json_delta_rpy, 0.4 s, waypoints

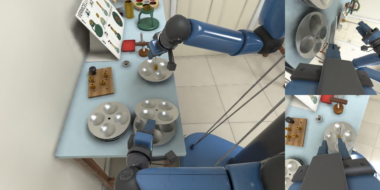R 396 -296 982, 28 -53 -80, -89 -46 -2, 33. L 419 -7 914, -24 -90 -36, -9 -35 93, 3. Base. Camera 414 275 1442, 5 -61 -79, -100 0 -6

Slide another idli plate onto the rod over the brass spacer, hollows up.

{"right": {"position": {"x": 131.1, "y": -16.3, "z": 85.5}, "rotation": {"roll": 1.3, "pitch": -1.7, "yaw": 15.3}}, "left": {"position": {"x": 4.0, "y": -120.6, "z": 101.5}, "rotation": {"roll": -17.8, "pitch": 6.6, "yaw": 9.1}, "grip": 0.00}, "base": {"forward": 0.0, "left": -0.2, "turn_left": 0.0}}
